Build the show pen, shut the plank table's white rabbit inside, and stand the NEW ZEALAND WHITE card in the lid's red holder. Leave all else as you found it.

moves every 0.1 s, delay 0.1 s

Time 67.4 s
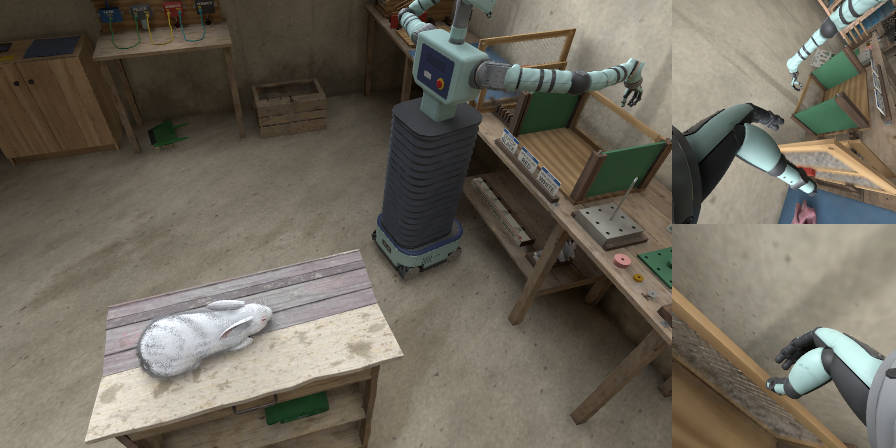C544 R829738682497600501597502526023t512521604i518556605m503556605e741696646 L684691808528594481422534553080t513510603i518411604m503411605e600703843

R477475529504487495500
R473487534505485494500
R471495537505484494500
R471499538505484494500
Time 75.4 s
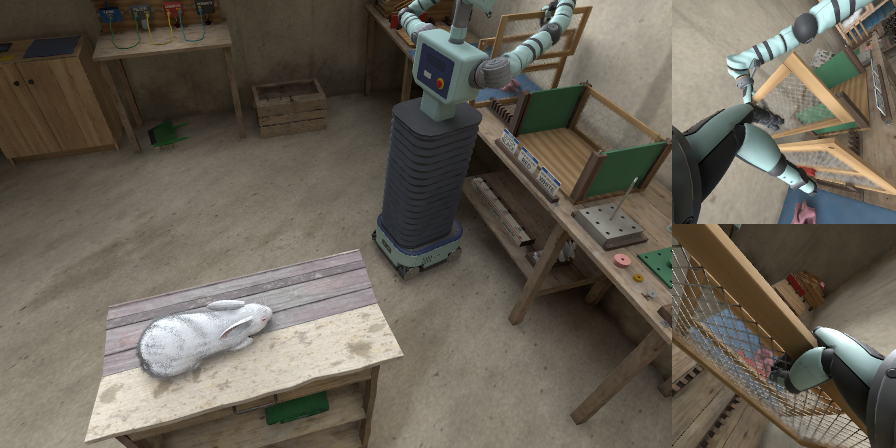C544 R755692783501600496476504597000t513531603i517540605m503541603e726673704 L684691808528594481422534553080t513510603i518411604m503411605e600703843

R498498497
R498499496
R498499495
hold
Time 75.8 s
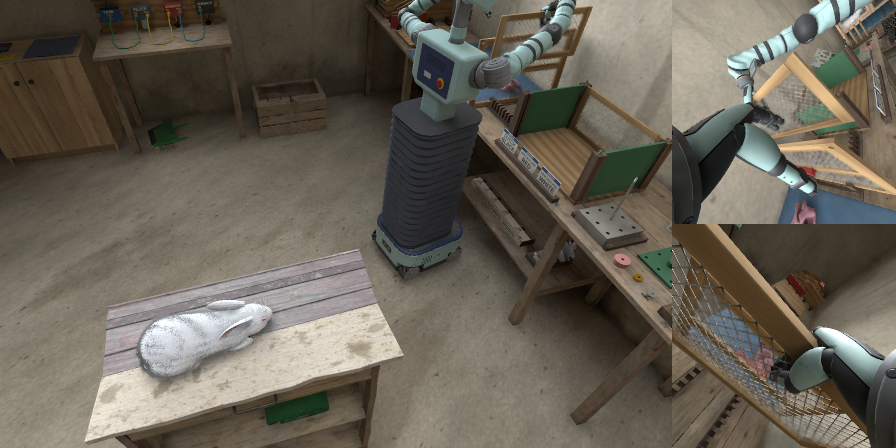C544 R755693782501600496476504597000t513531603i517540605m503541603e727673704 L684691808528594481422534553080t513510603i518411604m503411605e600703843

hold
hold
hold
B495499494
Rt501524488 B484496482
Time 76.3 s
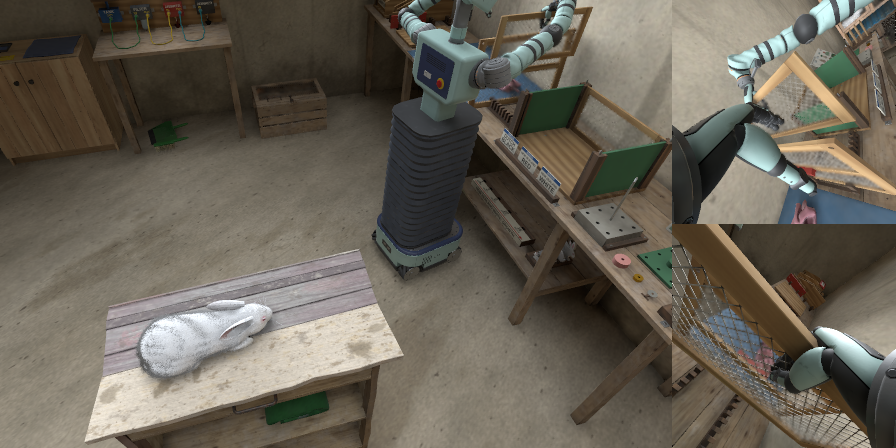C544 R755693782501600496476504597000t513531603i517540605m503541603e728674703 L684691808528594481422534553080t513510603i518411604m503411605e600703843

R497497495 B470494466
B457492453
B448491443
B444490439
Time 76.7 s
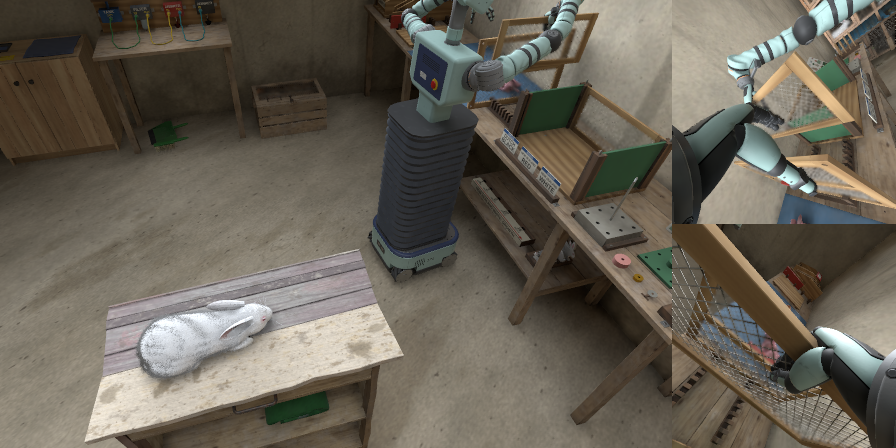C544 R753694764500600495485505599000t513531603i517540605m503541603e717674685 L685692797525594478427534560080t513510603i518411604m503411605e602702838

B444490439
B449491444
B458492453
B471494467
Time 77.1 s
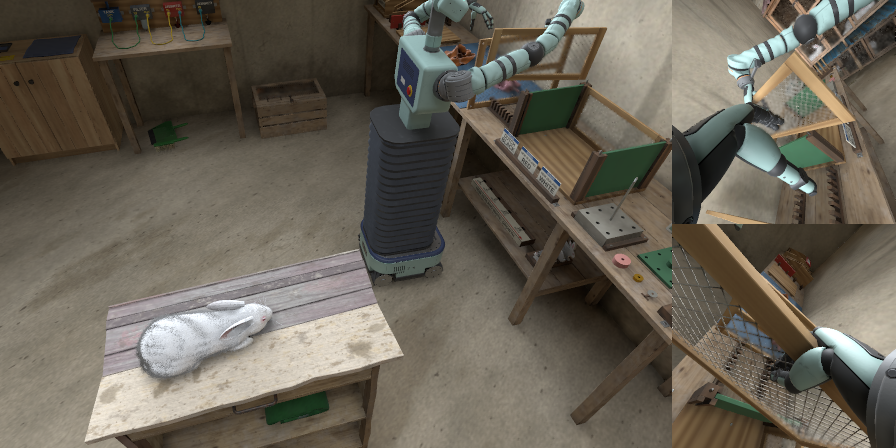C544 R736692725501600496503504600000t513531603i517540605m503541603e690674658 L676690770522594474440534572080t513510603i518411604m503411605e606703828

B485497483
hold
hold
hold
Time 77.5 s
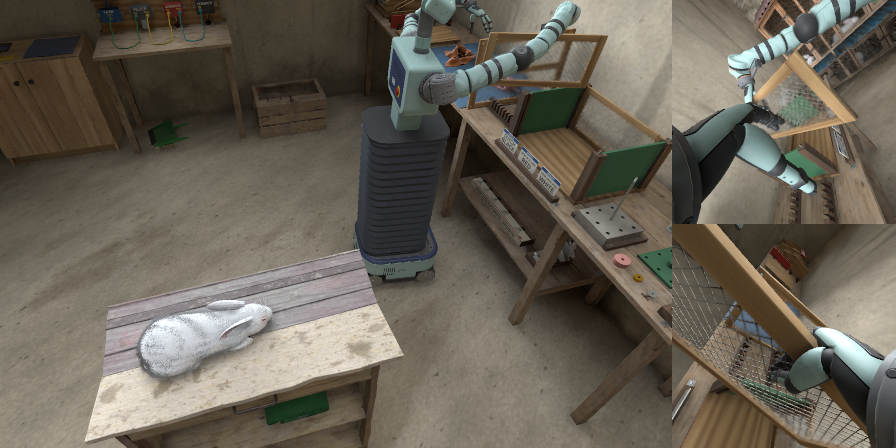C544 R731692714500600496510504599000t513531603i517540605m503541603e680674650 L673691763520594473444534576080t513510603i518411604m503411605e607703824

hold
hold
hold
hold
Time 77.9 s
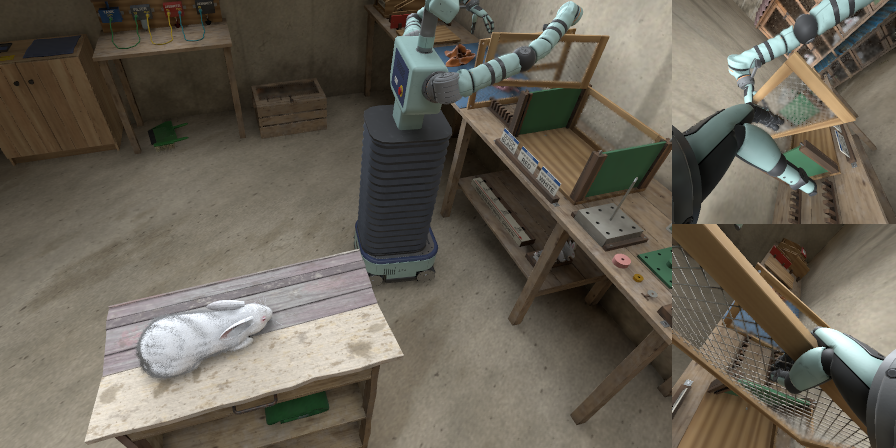C544 R733693715500600496509504599000t513531603i517540605m503541603e680674649 L675691763520594472444534576080t513510603i518411604m503411605e607703824

hold
hold
R500498498500501500500
R499498489502506499500
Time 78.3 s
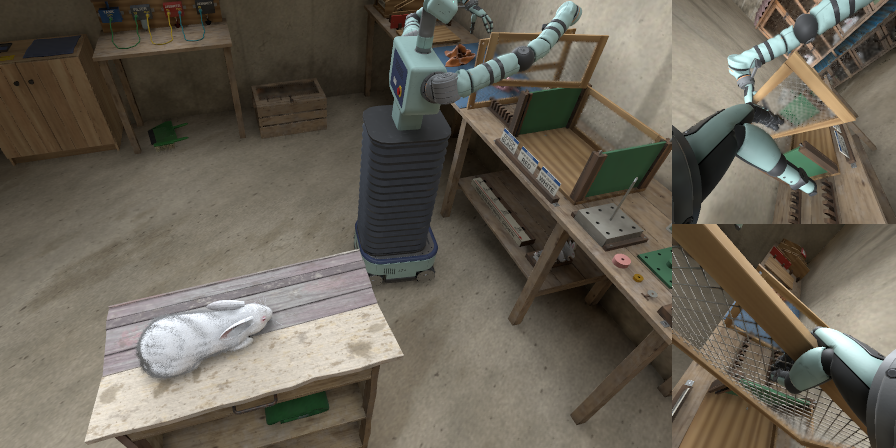C544 R732693715500600496510504599000t513531603i517540605m503541603e680674650 L675691763520594472444534576080t513510603i518411604m503411605e607703824

R498498478503511497500
R498498471504514496500
R499498469505516497500
R500499469505517497500
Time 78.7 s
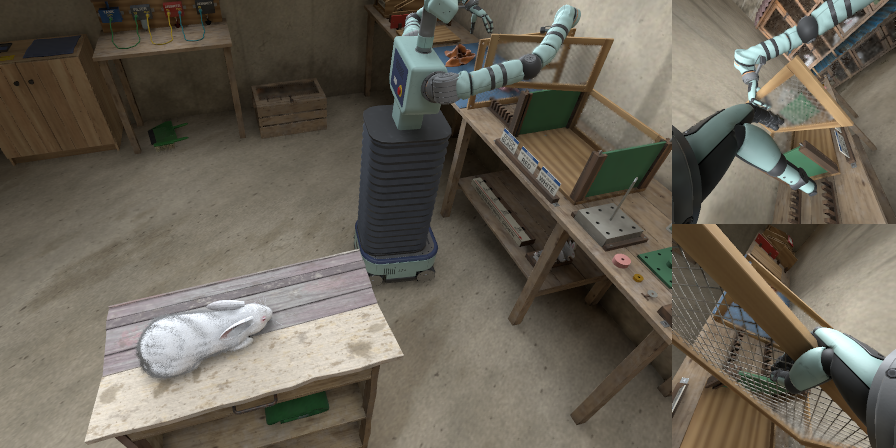C544 R733693708504600499524500597000t513531603i517540605m503541603e683676634 L675691763520594472444534576080t513510603i518411604m503411605e607703824

R500499471504517497500
R500499472504517497500
R500499471505517496500
R500499470505517496500
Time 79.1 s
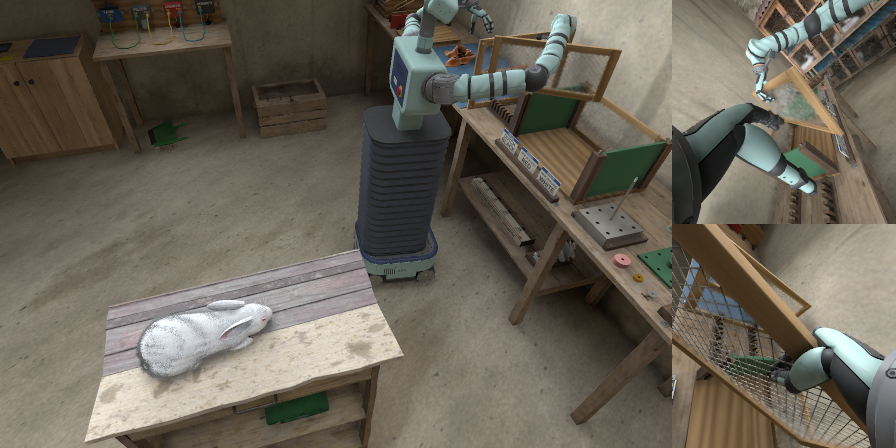C544 R733694695509599504548492587000t513531603i517540605m503541603e681677615 L675691763520594472444534576080t513510603i518411604m503411605e607703824

R500499470504517497500
R500499470504517497500
R501499470504517497500
R501499471504517497500
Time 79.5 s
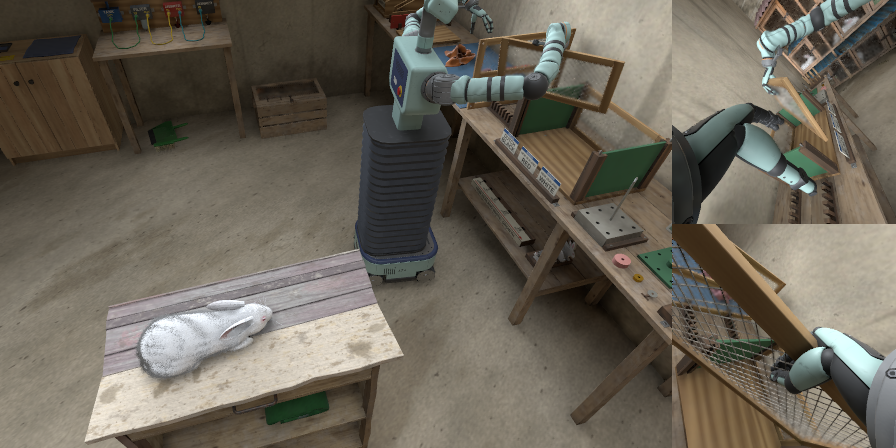C544 R734694682517598508569483570000t513531603i517540605m503541603e676677601 L675691763520594472444534576080t513510603i518411604m503411605e607703824

R500499472505517496500
R500499471504517496500
R500499471504517497500
R500499472504517496500t500524489
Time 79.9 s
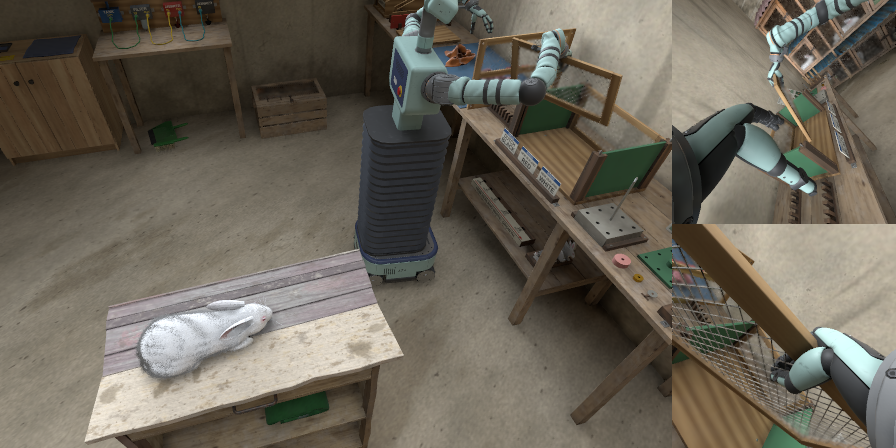C544 R735695670525596509583474549000t513531603i517540605m503541603e670677591 L675691763520594472444534576080t513510603i518411604m503411605e607703824

R500500473504516496500
R500505479503512497500
R499511486502508499500
R499514493501504500500
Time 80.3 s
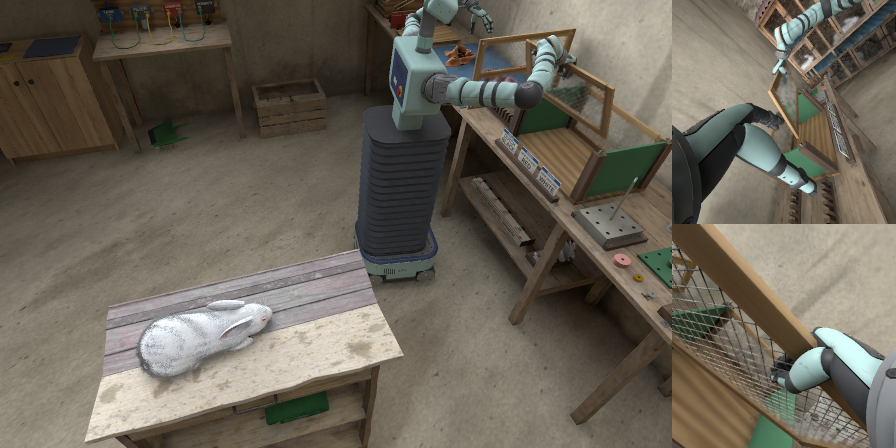C544 R736697659532594509590467527000t512531603i517539604m503540603e665677584 L675691763520594472444534576080t513510603i518411604m503411605e607703824

R499514498
R498508500
hold
Rt502525488i498481489
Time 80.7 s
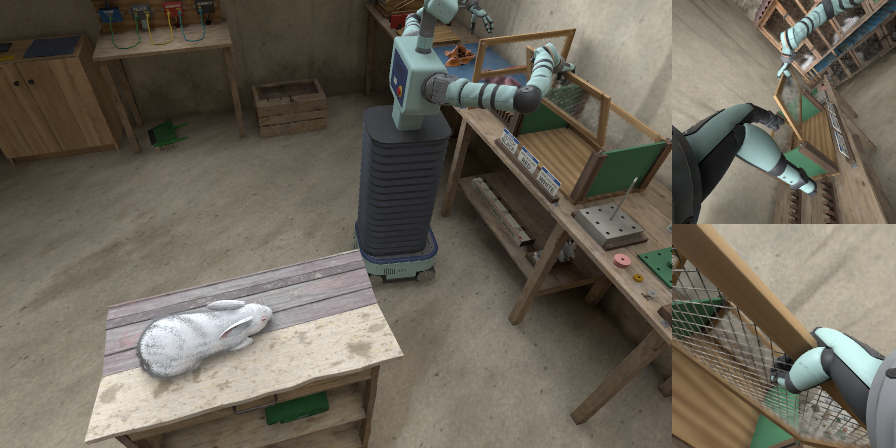C544 R736703657532594508591467523000t512530603i517539604m503540603e664680583 L675691763520594472444534576080t513510603i518411604m503411605e607703824

R498497499500500499500
hold
hold
hold
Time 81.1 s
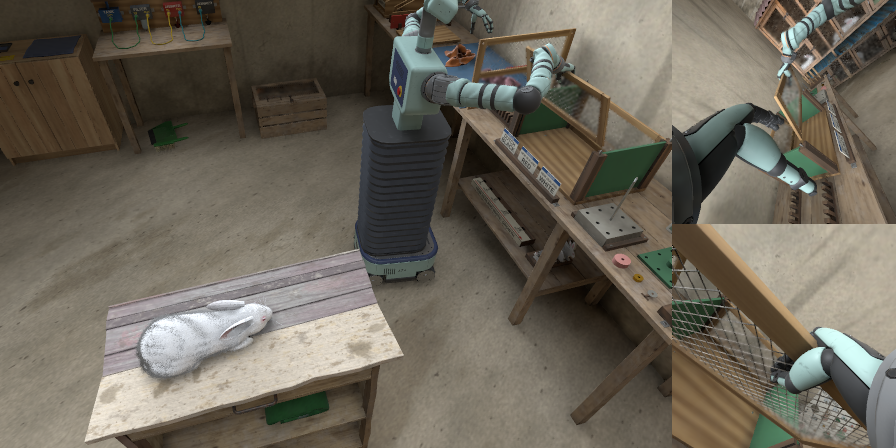C544 R735703657533594508591466523000t512530603i517539604m503540603e664680583 L675691763520594472444534576080t513510603i518411604m503411605e607703824

hold
R499497500
R499497501
Re501496503
hold
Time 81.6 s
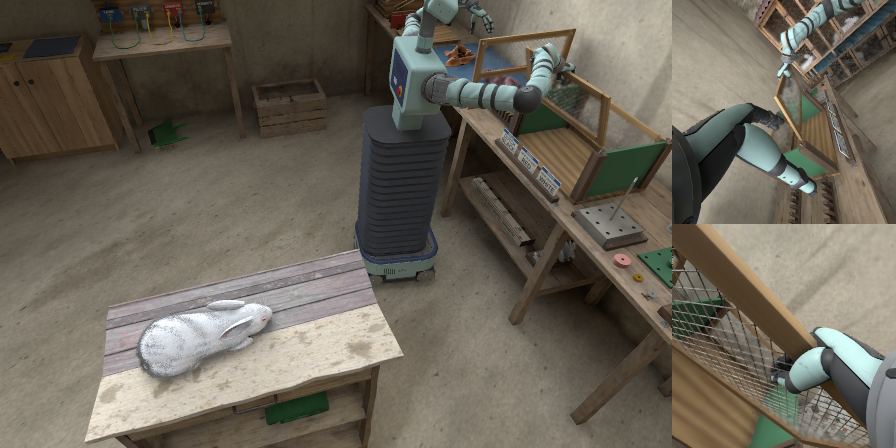C544 R736703658532594508591467523000t512530603i517539604m503540603e665680583 L675691763520594472444534576080t513510603i518411604m503411605e607703824

R499497499
hold
R498498499501501500500
R498500499502502499500
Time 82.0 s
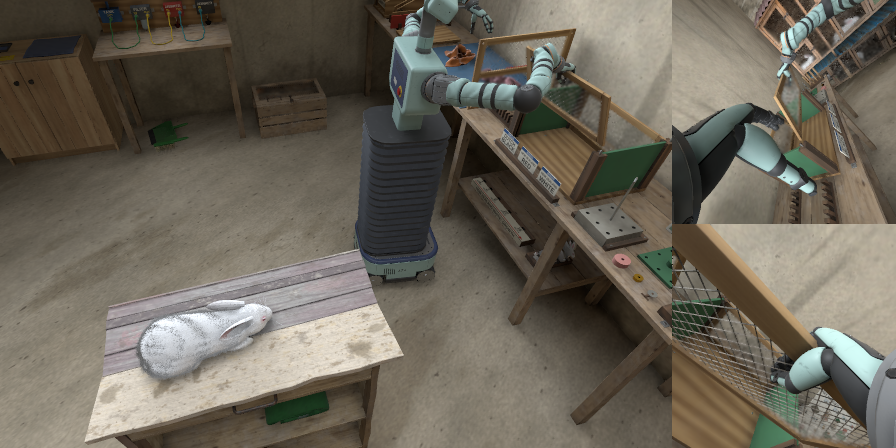C544 R736703658532594508591467523000t512530603i517539604m503540603e664679583 L675691763520594472444534576080t513510603i518411604m503411605e607703824

R498501499503503499500
R498501500503503499500
R498502500
R498503499501501500500
